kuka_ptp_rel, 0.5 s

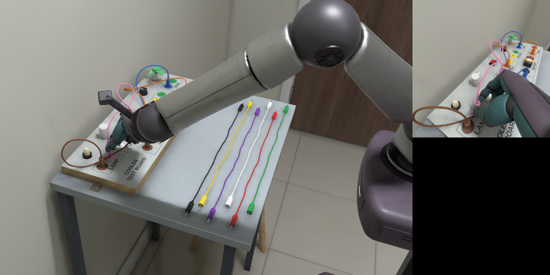R joints -35 56 -25 82 -50 30 152, 714 97 888, 54 14 -83, 26 -97 1, 0, tips 15 36 124, 16 59 125, 7 45 64, -10 43 57, -22 41 52. Torso joints 670. Base. Camera 288 787 1534, 22 -76 -61, -94 -32 7

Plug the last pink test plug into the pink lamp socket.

PTP_REL {A1 -0.56, A2 1.19, A3 -0.62, A4 -0.15, A5 -0.27, A6 -0.45, A7 1.21}
GRIP(0.0)
